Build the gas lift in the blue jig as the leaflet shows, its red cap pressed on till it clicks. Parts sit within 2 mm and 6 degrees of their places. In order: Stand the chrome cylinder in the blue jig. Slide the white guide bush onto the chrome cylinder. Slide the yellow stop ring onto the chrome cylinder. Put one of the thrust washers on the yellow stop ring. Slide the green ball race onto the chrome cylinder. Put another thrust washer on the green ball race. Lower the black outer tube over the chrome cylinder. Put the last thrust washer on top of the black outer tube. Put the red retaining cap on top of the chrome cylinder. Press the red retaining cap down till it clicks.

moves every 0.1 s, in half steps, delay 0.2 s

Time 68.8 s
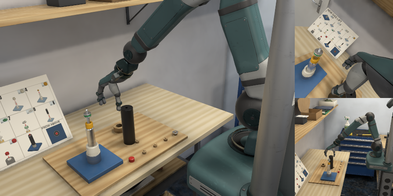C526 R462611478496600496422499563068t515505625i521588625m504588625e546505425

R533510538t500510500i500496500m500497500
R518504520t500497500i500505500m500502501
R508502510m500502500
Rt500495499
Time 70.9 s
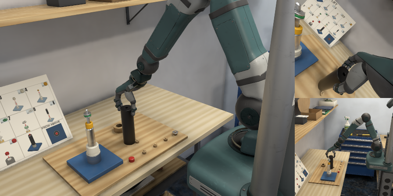C526 R473625491500600500426500567055t515512624i521582625m504582625e542508433

Rt500499500i500495500m500495500
Ri500495500m500495500
Ri500498500m500495500
Rt501510499i500495499m500498499
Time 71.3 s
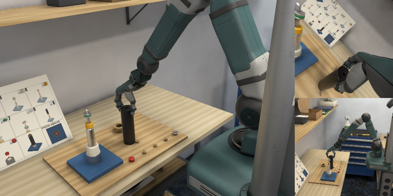C526 R473625491500600500426500567047t515514624i521576626m504575625e542508433

Rt501521497i500490498m500497499
Rt502528494i499484496m500494498
R501486498m500492498
R500462500t502526494i499482496m500490497
R497434498
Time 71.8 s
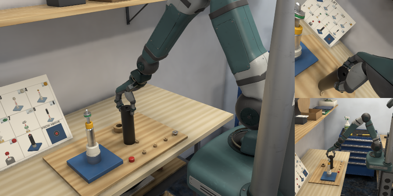C526 R473625491500600500426500567043t515517624i521575625m504575625e542508433

R495414492500498500500
R487404483500494500500
R480400472500492500500
R473400463500490500500
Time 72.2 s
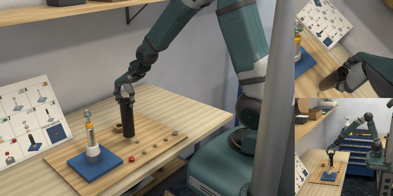C526 R472614490500600500425500567042t515517624i521574625m504574625e547505428

R469402458500488500500
R464404455500488500500
R461406451500486500500
R459408448500486500500
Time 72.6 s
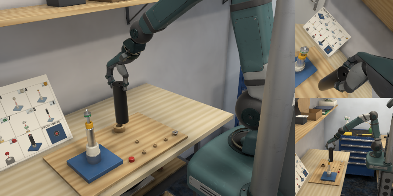C526 R467594483500600500421500561042t515517624i521574625m503574625e555502420

R456412446500484500500
R450416443500484500500
R446422438500484500500
R445436437499484502500
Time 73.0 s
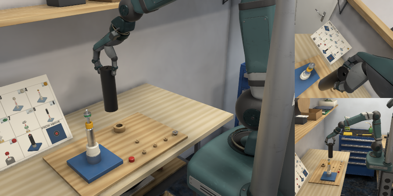C526 R459576473500600500415500553042t515517624i521574625m503574625e558501415

R443454436500482500500
R448476446500484500500
R461496460500490500500
R478506478499496502500
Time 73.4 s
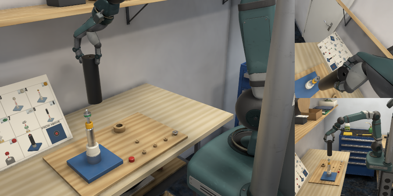C526 R448563461500600500409500542042t515517624i521574625m503574625e556502415

R493504489
hold
hold
R500498500t501527494m501491498
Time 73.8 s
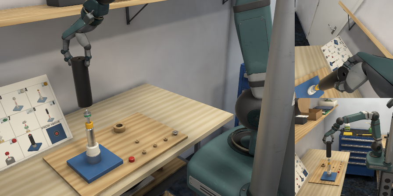C526 R443563456500600500407500537042t515517624i521574625m503574625e553502416

hold
hold
hold
R502520501
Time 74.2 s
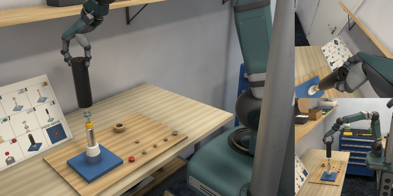C526 R443563456500600500407500538042t514517624i521574625m504574625e553502416

R502546501499500497500
R502570501
R500580500
R501586498
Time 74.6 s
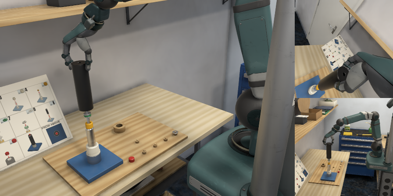C526 R443568456500600500407500538042t514517624i521574625m504575625e552502416

R503586499
R502582501
R502574501
R500558500
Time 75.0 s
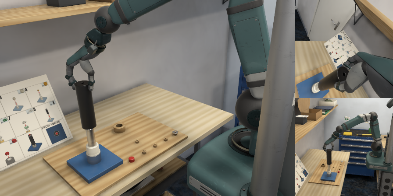C526 R443586456501600500407501537042t514517624i521574625m504575625e548503418

R500540500
R500518500
hold
hold
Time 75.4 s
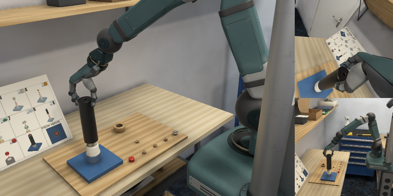C526 R443599456501600500407501537042t514517624i521574625m504575625e543505419

Rt503527494
hold
hold
hold
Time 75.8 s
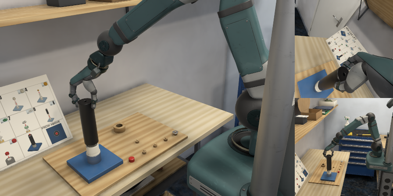C526 R443600456501600500407501537042t514517624i521574625m504575625e543505420

R503508499
R503520499502498501500
R500526500
R500522500
